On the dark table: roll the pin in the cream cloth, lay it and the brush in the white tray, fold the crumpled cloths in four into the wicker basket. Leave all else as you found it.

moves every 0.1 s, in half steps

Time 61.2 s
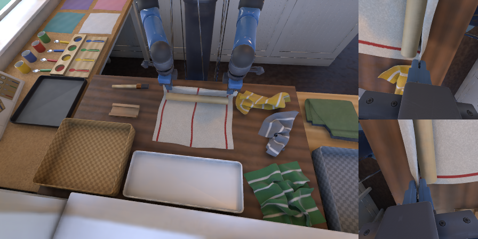C561 R478663384502599515486515402008e458605454 L547663373502599514512485598002e568605443

R496500476506500500500 L498500476508500499500
R496502476506500500500 L496502476508500499500
R498504476508500499500 L496504476506500500500
R498506476508500499500 L496504476506500500500
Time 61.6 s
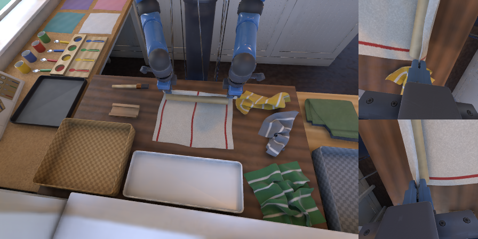C561 R477664378502598520486520403007e460605446 L547664368502598520512480597002e566605435

R496506476508500499500 L499506478508500497500
R496504476506500500500 L498506476508500497500
R496504476506500500500 L496506476506500500500
R497506478508500499500 L497506478506500500500
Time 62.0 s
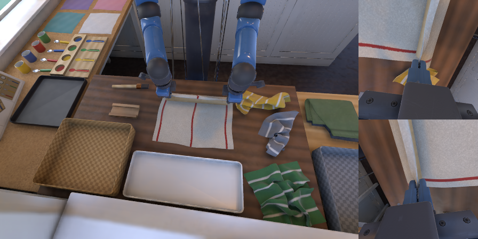C561 R477665373503597526486526404007e461605438 L546665363503597525511474596002e564605426

R499508478508500499500 L497506478508500499500
R499508478506500500500 L496506476508500499500
R497510478506500500500 L499512478508500499500
R497514482508500499500 L499516484508500499500
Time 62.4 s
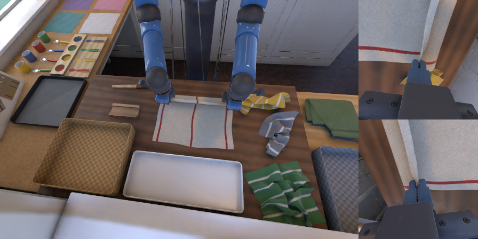C561 R476667368503595531486531406007e462603430 L546667358504595532511468594002e562603418

R499518486508502499500 L499518488506500500500
R499520490 L499518490504500500500
R500518496502500500500 L500516494
R500512498 L500514498
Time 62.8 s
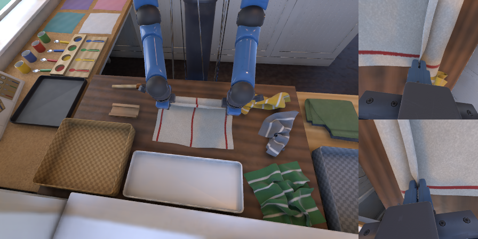C561 R476671366504594535486535407007e463602424 L545671356504594534511466593002e561602413

R500506500
hold
hold
hold
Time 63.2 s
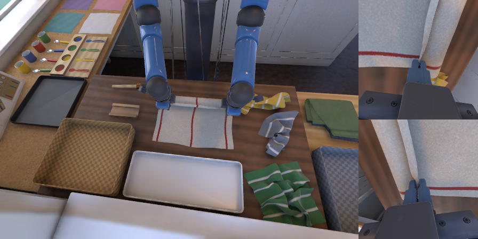C561 R476672366504594534486534407007e463602424 L545672356504594534511466593002e561602413

L500500500502500500500
hold
hold
R500504498500500498505 L500502498500500498510
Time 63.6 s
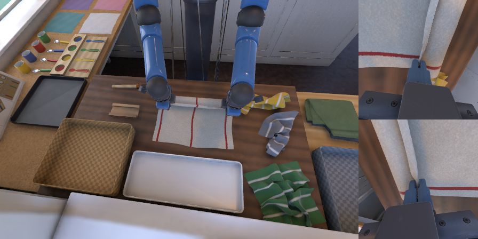C561 R476672366504594534486534407007e463602424 L545672356504594535511465593002e561602412

R500506496500500498516 L498504496500500498521
R499506492 L497504492
R499504486498500500525 L499504490500500500530
R499500486 L499500488498500500500
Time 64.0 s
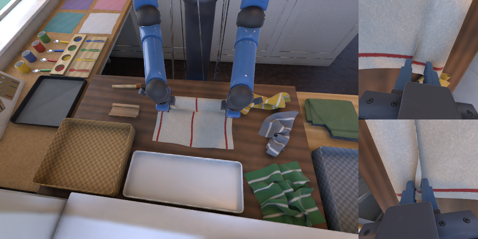C561 R476673364505594534486534407023e463601422 L545673354505594535511465593032e560601410

R499494488496500500518 L499494488496500500509
R499488492494500500500 L497488490494500502500
R500484496492500501500 L498486496492500503500
R500484500492500503500 L498484500492500501500
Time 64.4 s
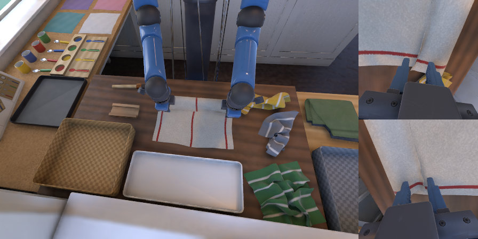C561 R476671362504596529486530406034e463601423 L545671352504595530511470595035e560602411

R502484502494500502500 L496484502494500500500
R504484502494500500500 L496484502494500500500
R504484502494500500503 L498484502494500500503
R504484502494500500500 L498484502494500500500
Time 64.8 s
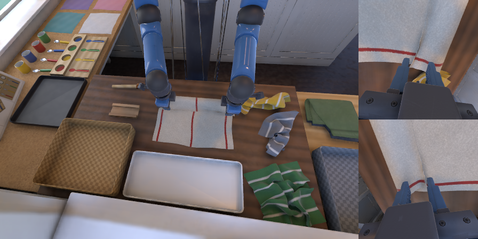C561 R476667363503597525486525404034e463602426 L544667353503597525511474596035e561603415

R504484502494500500500 L496484502494500500500
R504484502494500500500 L496484504494500500500
R504484502494500500500 L496484504492500501500
R502484502494500500500 L496484502492500501500
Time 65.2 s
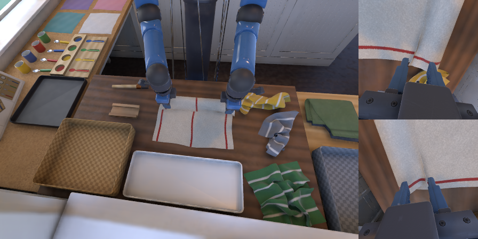C561 R477664363503598520486520403037e463603430 L543664353503598520511480597038e562604418

R502484502492500501500 L498484502494500500500
R504486502492500501500 L498484502494500502500
R504486502494500500503 L496486502494500502503
R502488502496500500500 L498488502496500500500
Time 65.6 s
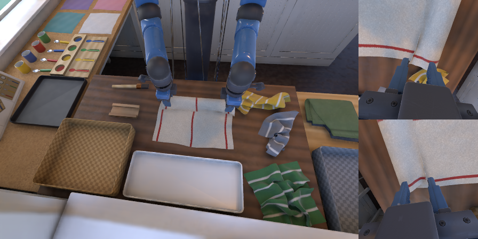C561 R478660363503599515486515402037e462604433 L543660354502599516512484598038e562604422

R502490502 L498492502496500500500
R502494500498500502500 L500496500498500500500
R500498500 L500498500
R500500500500500500500
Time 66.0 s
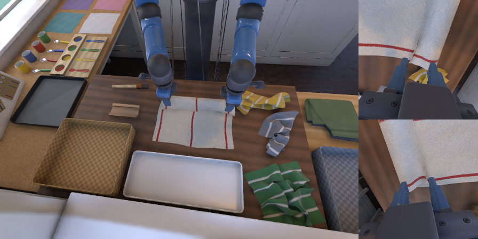C561 R478659363502599514485514402040e462604434 L542659354502599514512486598041e562604423

hold
hold
hold
R502502506498500500497 L497502508498500500496
R505504514496500500491 L493504516496500500490
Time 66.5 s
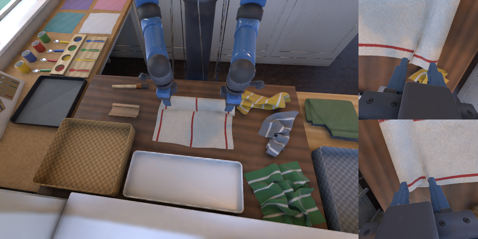C561 R478660364502599513485514402040e462604434 L542660354502599514512486598041e562604423

R509506521494500500500 L490506525494500500500
R512508527492498501485 L486508531492502501484
R514508529492498501500 L484508535492502501500
R514508529492500501492 L484508535492500503495
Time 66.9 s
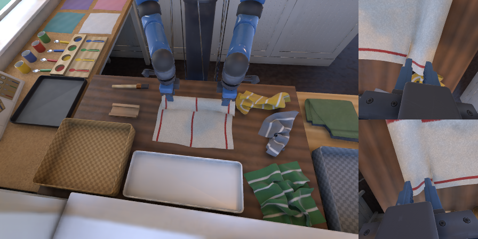C561 R481661369501600508486508401025e461605442 L539661361502600508513491599025e564605431

R514510527492500501500 L484508533492500503500
R512510527492500501494 L484510533492502503494
R512508527492500501500 L484510533492502501500
R512510527494500500500 L486510533494500500500
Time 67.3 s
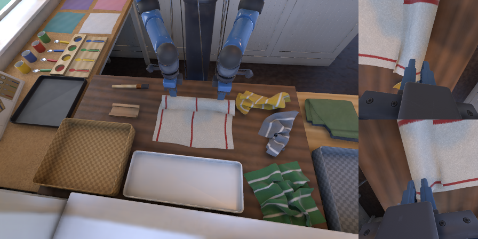C561 R484663375501600502486502401013e459605450 L536663368501600502513498599013e568605440

R510518525496498500500 L492516529496500502500
R505524522 L497524522
R503524514 L499526512498500500500
R502520504500500500500 L500522504
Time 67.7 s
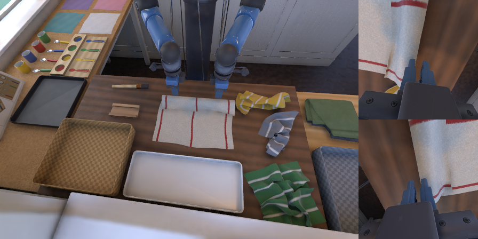C561 R485668380500600500487500401013e458605455 L535668373500600500513500599013e570605444

R500512500
L500502500
hold
hold
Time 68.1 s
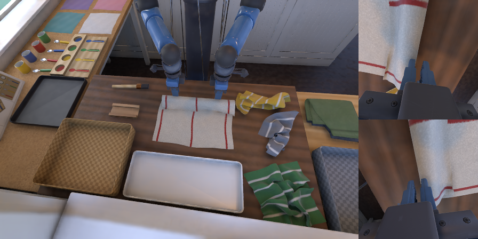C561 R485669380500600500487500401013e457605455 L535669373500600500513500599013e570605445

R500500500 L500500500
R500502500 L500502500
L500504500
L500504500
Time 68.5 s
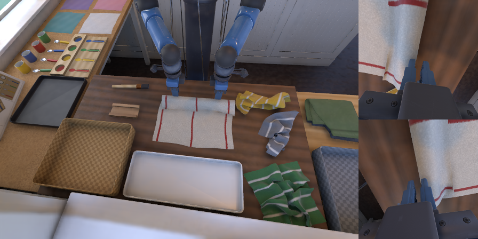C561 R485670380500600500487500401013e457605455 L535670373500600500513500599013e570605445

R500502500 L500504500
L500504500
R500502498 L500504498
R500502496 L500504494502500500500
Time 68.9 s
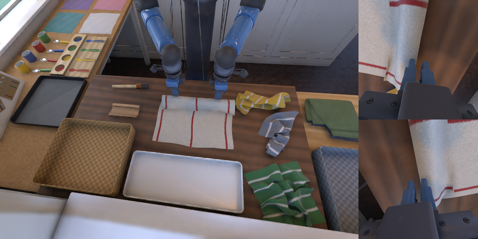C561 R485670380500600500487500401013e458605454 L535670373500600500513500599013e570605444

R499502490500502502500 L499502490
R499500484 L499500484
R499500482 L499502482
R499502482 L499502482
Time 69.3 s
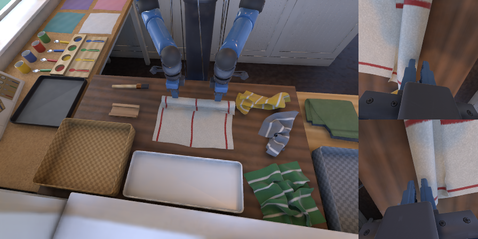C561 R485670376500600500486500401013e458605452 L534670370500600500513500599013e569605442

R499502484 L499504484
R499502484 L499504484
R499502482 L499504484
R497502482 L499504482
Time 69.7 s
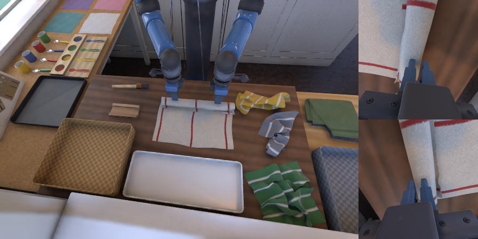C561 R484670373499600500486500401013e459605449 L534670366500600500513500599013e567605439

R497502482 L499504482
R499504482 L499504484
R499504482 L499504484
R499504484 L499504484
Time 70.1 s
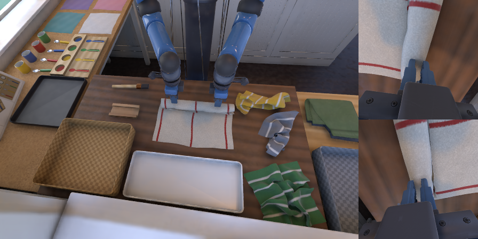C561 R484670369500600500486500401013e460605446 L533670362500600500513500599013e566605435

R499502482500500500497 L501504484
R499502482500500500509 L501504482
R499502482 L499504482
R497502482 L499504484500500500497
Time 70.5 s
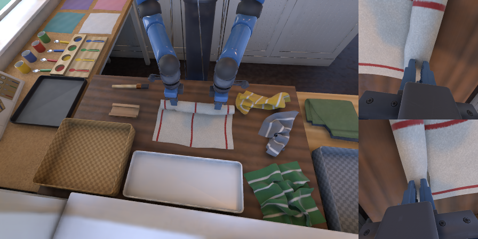C561 R483670365500600500486500401012e461605442 L533670359500600500513500599014e564605432

R497504482 L499504482
R499504482 L499504482
R499504482 L499506482
R499504482 L499504480
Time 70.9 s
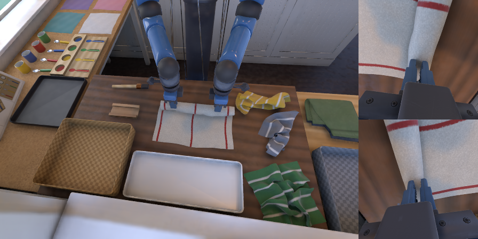C561 R483670362500600500486500401012e462605439 L532670355500600500513500599011e563605429

R499504482 L499504480
R499504482 L499504482
R499504482 L499504482
R499504482 L499504482
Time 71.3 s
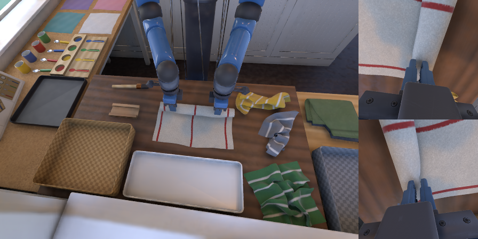C561 R482670358500600500486500401012e463604435 L532669351500600500514500599010e562605425

R499504482 L499506482
R499504482 L499506482
R499504484 L499506484500500500503
R499504484 L499506484500500500503
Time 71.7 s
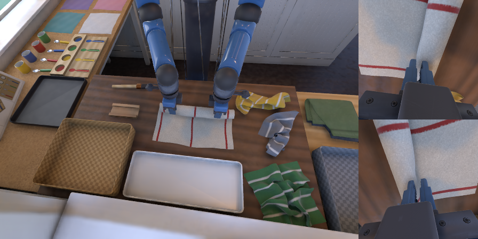C561 R482670354500600500486500401012e464604432 L531670347500600500513500599010e560604422

R499502486 L499504486500500500503
R499502488 L501504490
R497502492 L502504494
L500502498
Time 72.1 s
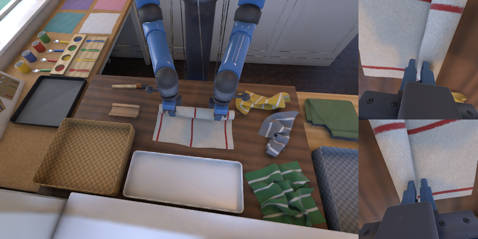C561 R482671352500600500486500401012e464603429 L531671345500600500513500599013e560604419

hold
hold
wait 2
R502490500 L500492500
R502480502 L502482502
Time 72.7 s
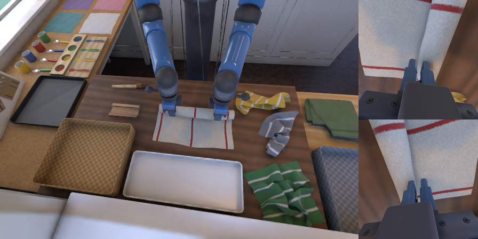C561 R482670352500600500486500401012e464603429 L531670345500600500513500599013e560604419

R502470506500498498500 L502472506
R501468514 L503466514
R502474526502500500500 L502472524
R504484536 L502484534
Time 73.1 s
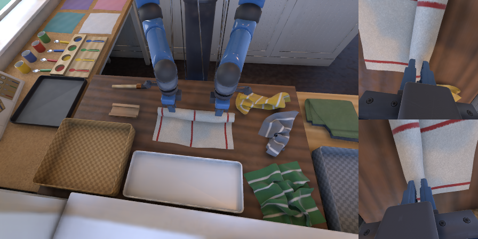C561 R482664355500600500487500401012e463604433 L532664348500600500513500599013e561604422

R507492540 L505494542
R505500542 L505500542
R504514536 L504514536
R504526528 L504524526
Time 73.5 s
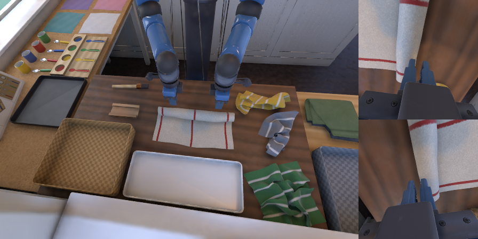C561 R483664363500600500486500401012e462605440 L533664357500600500513500599013e564605430

R501526514 L503526514
R500522504 L500522504
R500514500 L500514500
hold
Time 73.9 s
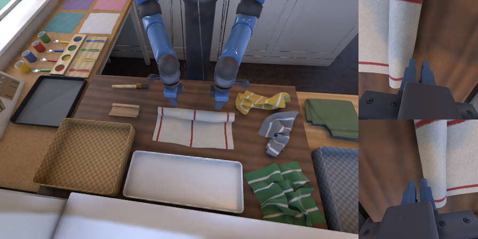C561 R483669365500600500486501401012e462605442 L533669358500600500513500599013e564605432

hold
hold
hold
hold
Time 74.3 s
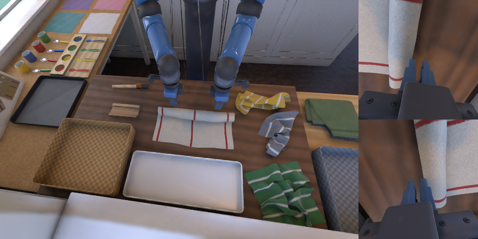C561 R483669365500600500486500401012e462605442 L533669359500600500513500599013e564605432

R500500494 L498498494498500500500
R499498488498500500500 L495496490
L497498492
R500500498
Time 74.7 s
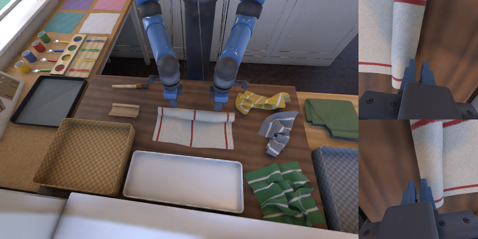C561 R483668364500600500486500401012e462605441 L533669357500600499513501599013e564605431

hold
hold
hold
R500502500 L500502500
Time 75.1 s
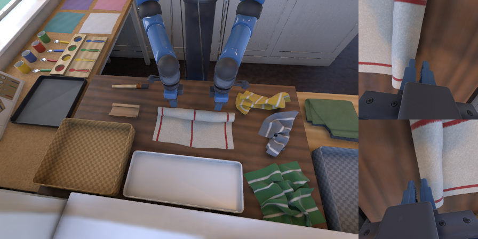C561 R483669364500600499486500401012e462605441 L533669357500600499513501599013e564605431

R500504500 L500504500
R500504500 L500506500
R500504500 L500506500
L500504500
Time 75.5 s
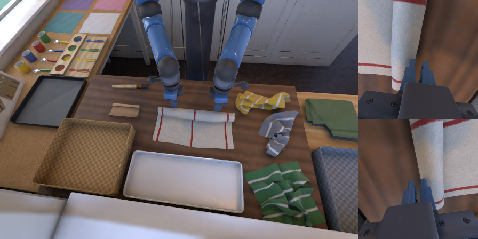C561 R483670364500600500486500401012e462605441 L533670357500600500513500599013e564605431

R500502500 L500504500
R498504498 L500504498
R498504494 L500502496
R499500490 L499500490502500500500
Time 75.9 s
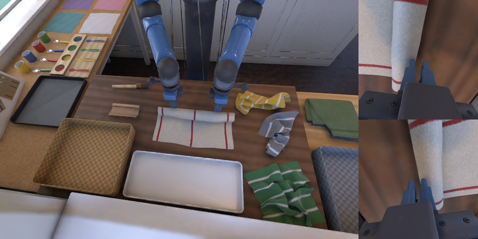C561 R483670363500600499487500401012e462605440 L533671356500600500513500599013e564605430

R499500486 L499500486
R497500482 L499500482
R497500482 L499502482
R497502482 L499504482
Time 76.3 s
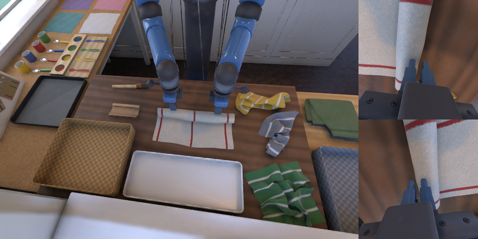C561 R483670359500600499486499401012e463604437 L532670353500600500514500599013e562605427

R497504482 L499504482500500500500
R499506482 L499506480
R499506482 L499506482
R499504482 L499506482
